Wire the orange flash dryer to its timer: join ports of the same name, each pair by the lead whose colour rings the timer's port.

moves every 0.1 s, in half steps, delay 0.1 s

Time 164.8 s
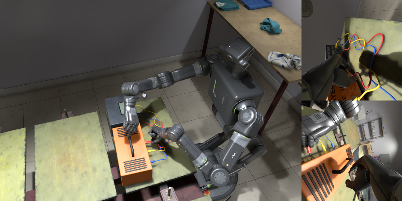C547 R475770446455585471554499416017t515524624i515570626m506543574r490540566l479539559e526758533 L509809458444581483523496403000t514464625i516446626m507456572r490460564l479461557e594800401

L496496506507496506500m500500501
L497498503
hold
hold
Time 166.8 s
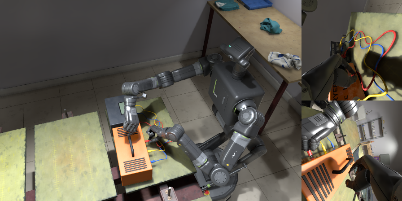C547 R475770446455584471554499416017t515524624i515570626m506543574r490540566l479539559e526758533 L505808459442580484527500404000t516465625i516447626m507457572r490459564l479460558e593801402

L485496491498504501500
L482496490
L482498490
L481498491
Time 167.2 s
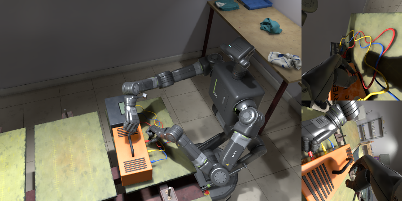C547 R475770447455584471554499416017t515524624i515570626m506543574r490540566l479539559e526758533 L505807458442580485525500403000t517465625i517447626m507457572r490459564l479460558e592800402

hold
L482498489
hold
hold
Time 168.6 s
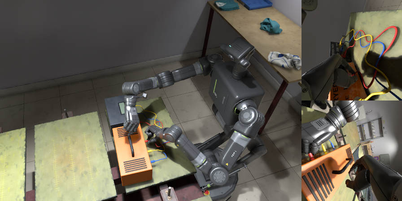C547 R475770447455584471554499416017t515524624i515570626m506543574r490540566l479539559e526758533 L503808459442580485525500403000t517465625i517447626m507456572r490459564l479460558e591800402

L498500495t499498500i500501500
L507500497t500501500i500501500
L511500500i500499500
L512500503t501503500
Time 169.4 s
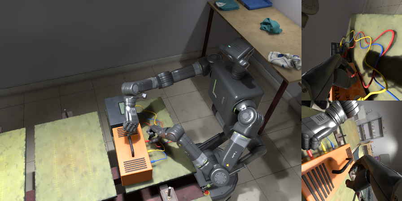C547 R475770446455584471554499416017t515524624i515570626m506543574r490540566l479539559e526758533 L506805457442580484526499403006t517470625i516442625m507456573r490459564l479460558e593799400

L518472448t498501500i499493500m500500501r500500501
L521484429r500500501l500500501
L519490434m500500501e540490467
L513494457
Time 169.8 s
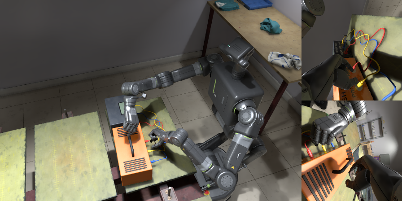C547 R475770446455585471554499416017t515524624i515570626m506543574r490540566l479539559e526758533 L509801446442580484526499403011t515471625i515435625m507456574r490459565l479461559e597796394

L506496480
L502498495
hold
hold
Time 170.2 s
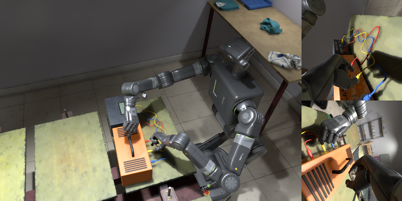C547 R475770446455585471554499416017t515524624i515570626m506543574r490540566l479539559e526758533 L510801442442580484525500403010t515471625i515435625m507456574r490459566l478461559e601795392

hold
L498516501
L495532498500502500500
L496536500
L498526501
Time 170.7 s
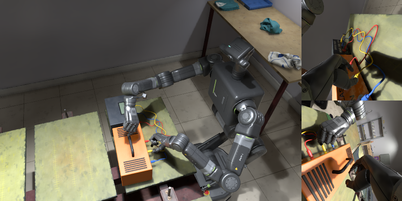C547 R475770446455585471554499416017t515524624i515570626m506543574r490540566l479539559e526758533 L509805442442580485525500403010t515471625i515435625m507456574r490459566l478461559e603797392

L501514502
hold
hold
Lt500496499i500502500
Lt500494499i500504500
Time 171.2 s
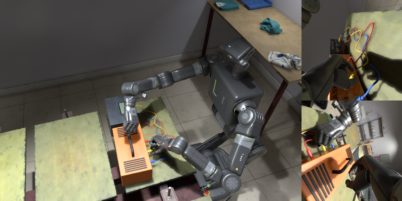C547 R475770446455584471554499416017t515524624i515570626m506543574r490540566l479539559e526758533 L509808442442580485525500403010t515471625i515435625m507456574r490459566l478461559e603797392

Lt500494500i500504500
Li500505500
Lt500497500i501505500
Lt500497500i501505500
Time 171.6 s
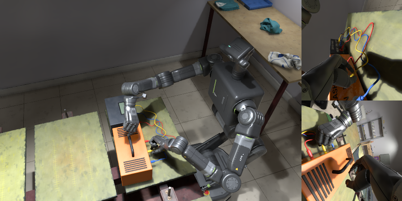C547 R475770446455585471554499416017t515524624i515570626m506543574r490540566l479539559e526758533 L509808442442580485525500403001t515465625i516441625m507456574r490459566l478461559e603797392

Lt500497499i500502499
Lt500493498i501506498m500500498r500500499l501500499
Lt500490496i501509496m500500497r500500497l501500497
Lt501490497i502510497
Lm500500497r500500497
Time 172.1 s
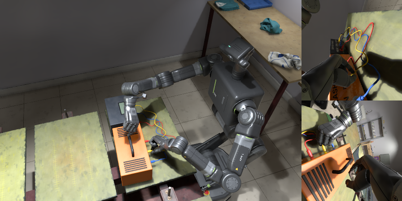C547 R475770446455585471554499416017t515524624i515570626m506543574r490540566l479539559e526758533 L509808442442580485525500403000t515461624i516444625m507456573r490459565l479461558e603797392

Lm500500497r500500497l501500498
Lm500500497l500500498
Lt500490497m500500497r500500497l500500498
Lm500500497r500500497l500500498
hold
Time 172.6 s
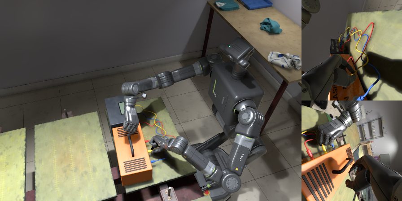C547 R475770446455585471554499416017t515524624i515570626m506543574r490540566l479539559e526758533 L509808442442580485525500403000t516461624i517444625m507456568r490460560l479460555e603797392

Li501510496m500500497r500499497l500499498
hold
L498496501t501489496i502511496m500500497l500499498
L494496501
L490496498i502511496m500499498r500499499l500499499
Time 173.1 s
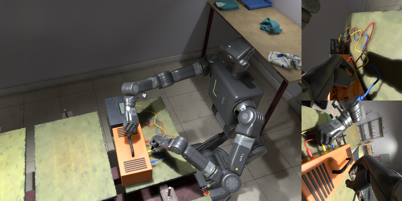C547 R475770446455584471554499416017t515524624i515570626m506543574r490540566l479539559e526758533 L509808442442580485525500403000t516460624i517444625m507456564r490459557l478459552e603797392

L486496498
L482496495
L481496493r499499499
L481498493
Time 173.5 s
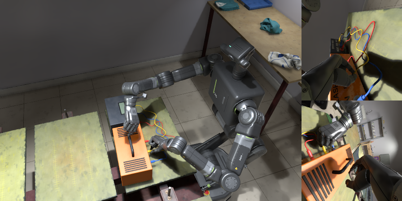C547 R475770447455584471554499416017t515524624i515570626m506543574r490540566l479539559e526758533 L508808441442580485524500403000t518460624i517444625m507455563r490458556l478458551e602797393

L481498493
L481498491
L480498489
hold
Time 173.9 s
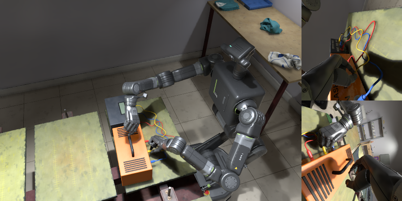C547 R476769447455584471554500416017t515524624i515570626m506543574r490540566l479539559e526758533 L507807441443581486524500403000t519461624i517444625m507455563r490457556l478458551e601797393

L482498489
hold
hold
hold
L495502494t497491497i501509497m500500501r500500501
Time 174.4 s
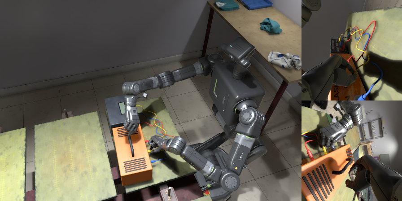C547 R476769447455584471554500416017t515524624i515570626m506543574r490540566l479539559e526758533 L507807441443581486524500403000t519460624i517444625m507455563r490457556l478458551e601797393

L507502497t496499499i499502499m500499503r500501502l501502502
L513504501t496508500i498494500m500501508r500502506l500501504
L514502502t497511501i498492500m500501506r500502509l501502505
L514492502t498511501i498492500m499501508
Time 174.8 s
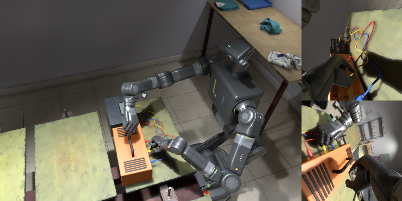C547 R474770446455585471554499416017t515524624i515570626m506543574r490540566l479539559e526758533 L509808441442580485524500403000t516463624i516440625m507456568r490459559l478460554e603797392

L512478501t499506500i499496500l500500502
L512468492t500502500m500501504r500500502l500500502
L512464479
L519472454m500500501l501500502
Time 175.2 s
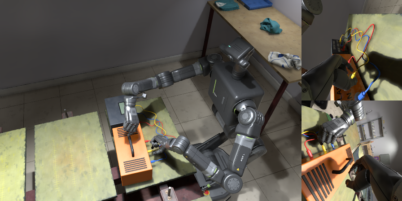C547 R475770446455584471554499416017t515524624i515570626m506543574r490540566l479539559e526758533 L511804439442580485525500403011t515471624i515435625m506457574r490460566l478461557e604796391

L521484435
L521490440
L514492458l500500501
L507496481500500500500
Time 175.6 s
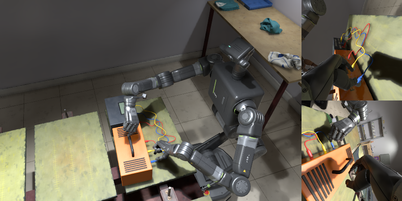C547 R475770446455585471554499416017t515524624i515570626m506543574r490540566l479539559e526758533 L515801428442580485525500403011t515471624i515435625m506456574r490460566l479460559e610791385

hold
hold
hold
hold
L500516500
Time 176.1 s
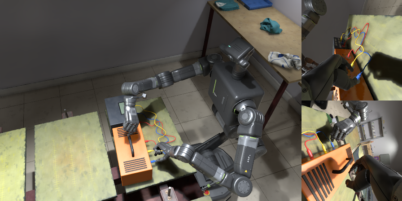C547 R475770446455585471554499416017t515524624i515570626m506543574r490540566l479539559e526758533 L515801426442580485525500403011t515471624i515435625m506456574r490460566l478461559e612791384

L496534500
L496538500
L498528501500498500500
L502514504
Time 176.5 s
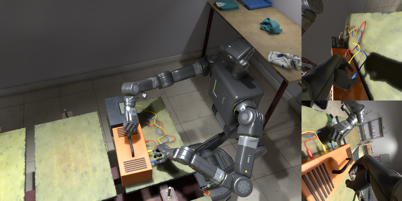C547 R475770446455585471554499416017t515524624i515570626m506543574r490540566l479539559e526758533 L514807426442580485525500403011t515471624i515435625m506456574r490460566l478461559e614793385

hold
hold
L501496502
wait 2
Lt500497500i500502500
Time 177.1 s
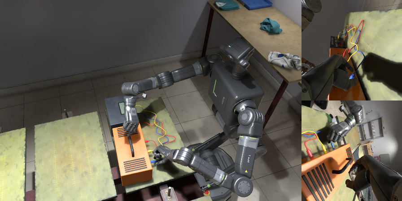C547 R475770446455585471554499416017t515524624i515570626m506543574r490540566l479539559e526758533 L514808426442580485525500403011t515471624i515435625m506456574r490460566l478461559e614793385

Lt500495500i500504500
hold
Lt500495500i500505500
Lt500496500i500505500
Lt500496500i501505500
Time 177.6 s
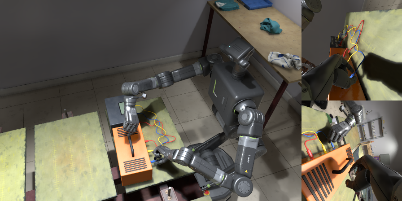C547 R475770446455585471554499416017t515524624i515570626m506543574r490540566l479539559e526758533 L514808426442580485526500403004t515466624i515439625m506456575r490460566l478461559e614793385

Lt500499500i500502500
Lt501495498i501506498m500500498r500500499l501500499
Lt501491497i502509497m500500497r500500497l501500497
Lt501490496i502510496m500500497
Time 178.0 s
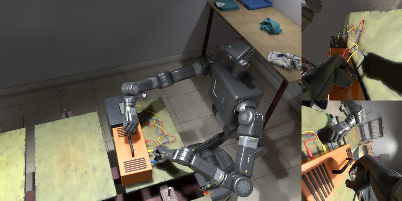C547 R475770446455585471554499416017t515524624i515570626m506543574r490540566l479539559e526758533 L514808426442580485525500403000t515463624i516443625m506456574r490460566l478461559e614793385

Lt500493498i501507498m500500497r500500497
Lt500496499i500504499m500500497r500500497l500500498
Lm500500497l500500498
L501496502m500500497r500499498l500499498
L500496500t500495499i501505498
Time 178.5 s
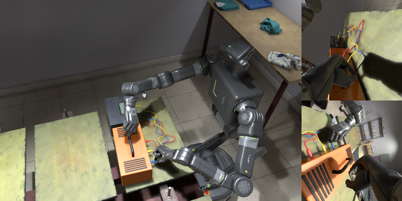C547 R475770446455584471554499416017t515524624i515570626m506543574r490540566l479539559e526758533 L514808426442580485525500403000t515460623i516445625m506456568r490460561l478460554e614793385

Lr500499499
Lr500499499
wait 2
Lt500497499i500504499
Lt500503500i500498500m500500502r500500502l500500502
Lt500509501i499492501r500502503l500500503
Lt500511501i499490501m500500502r500502504l500502505
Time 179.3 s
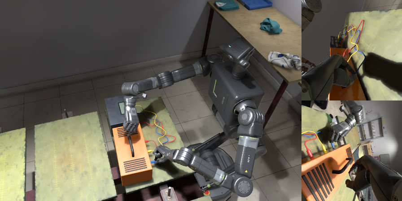C547 R475770446455585471554499416017t515524624i515570626m506543574r490540566l479539559e526758533 L514808426442580485525500403000t516460624i516445625m506456568r490459560l478459554e614793385

Lm500500502r500501503l501502503
Lm500500502r500500502l501501503
Lm500500502
Lm500500502r500499501
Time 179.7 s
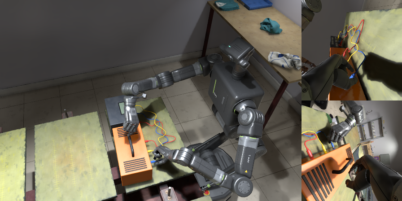C547 R475770446455584471554499416017t515524624i515570626m506543574r490540566l479539559e526758533 L514808426442580485526500403010t515471625i515435626m506456571r490461565l479461559e614793385

Lm500500502r500499501
Lm500500502
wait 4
L503500501t499494500i500506500
L503502501
L503502501t500494500i501507500
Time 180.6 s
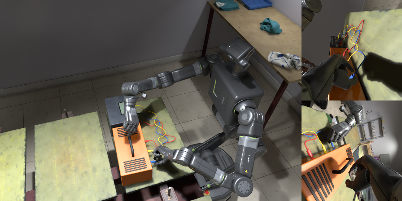C547 R475770446455585471554499416017t515524624i515570626m506543574r490540566l479539559e526758533 L514809426442580485525500403007t515469625i515437626m506456574r490460566l479461560e614793385

Lt500494500i501506500
Lt501495498i501506498l500500499
Lt501491497i502510496m500500497r500500497l500500497
Lt500499500i500501500m500500501r500500501l500500499
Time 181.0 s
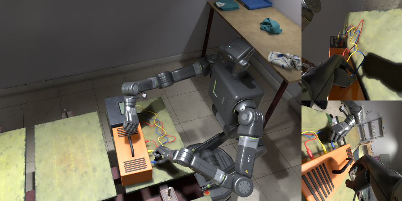C547 R475770446455585471554499416017t515524624i515570626m506543574r490540566l479539559e526758533 L514809425442580485525500403000t515462624i516444625m506456574r490460566l479461560e614793385

Lt500501500r500500501
Lt500497499i500505499m500500501r500500501
Lt501491497i502511496m500500497r500500497l500499498
Li502510496l501500497
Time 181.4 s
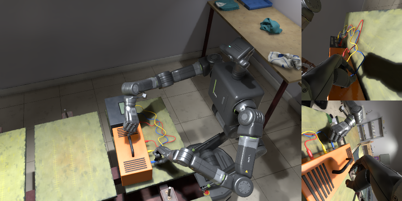C547 R475770446455584471554499416017t515524624i515570626m506543574r490540566l479539559e526758533 L514809425442580485525500403000t515462624i516445626m506456574r490460566l479461559e614793385

L498494501t500492498i501508497m500500497r500500497
L496490500i501508497m500500497r500500497l501499498
L490488498t500491497i501510496m500500497r500500497l500500498
L485490496i501509497m500500497l500500498
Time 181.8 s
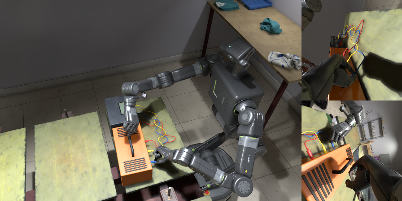C547 R475770446455584471554499416017t515524624i515570626m506543574r490540566l479539559e526758533 L514808425442580485525500403000t516462624i516445625m507456570r490460562l479460555e614793385

L482494495t499492497i501508497m500500497r500500497l500500498
L481496493m500500497l500499498
L481496493
L480498494t498489497i501509497m500500497r499499498l500499498
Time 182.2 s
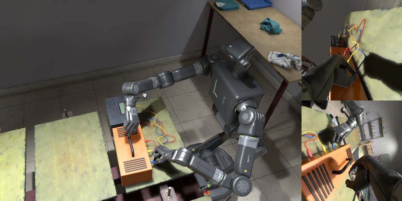C547 R475770447455584471554499416017t515524624i515570626m506543574r490540566l479539559e526758533 L512807425442580485525500403000t518462624i516446625m507456566r491460559l479460553e612793385

L484498494t499488496i502511496
L486498489t498490497i501509497m500499498l500499499
Lt498494498i501506498m500499500r500498500
Lt498493498i501507498m500500501l500500501
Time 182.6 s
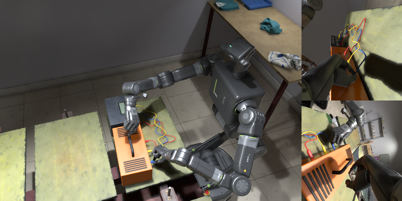C547 R476770447455584470554499416017t515524624i515570626m506543574r490540566l479539559e526758533 L512807425442580486525500403000t518462624i516446625m507455563r490459557l478459551e611793386

Lt498494498i501506498m500501502r500499501
Ll501501502
Lr500500501
R499500503t500502500i500496499 L487500491m500500501
R508500512500502500500t500504500i500495499 L497502493t497498499i500503499m500500502r500500502l501500502
R520502526t500502500i500498500 L507502497t497505500i499495500r500502503l501502503
